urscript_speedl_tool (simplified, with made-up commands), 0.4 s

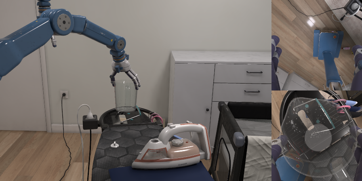R -49 421 1445, 17 93 33, 93 -4 -37, 110, tips 0 -62 146, 12 66 147, -12 64 147. L -451 231 1556, 0 100 0, 68 0 -73, 126, tips 0 75 145, 12 -74 147, -12 -74 147. Camera 1472, 0 30 95, 100 -1 0

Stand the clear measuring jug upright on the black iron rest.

right: speedl(in_tool([0.059, -0.109, 0.135, 0.16, 0.19, -0.07]), a=5)
right: rq_move(64)
right: set_thumb([0.000, 0.000, 0.000])
right: set_index([0.000, 0.000, 0.000])
right: set_middle([0.000, 0.000, 0.000])
left: speedl(in_tool([0.000, 0.000, 0.000, 0.00, 0.00, 0.00]), a=5)
left: rq_move(0)
left: set_thumb([0.000, 0.000, 0.000])
left: set_index([0.000, 0.000, 0.000])
left: set_middle([0.000, 0.000, 0.000])
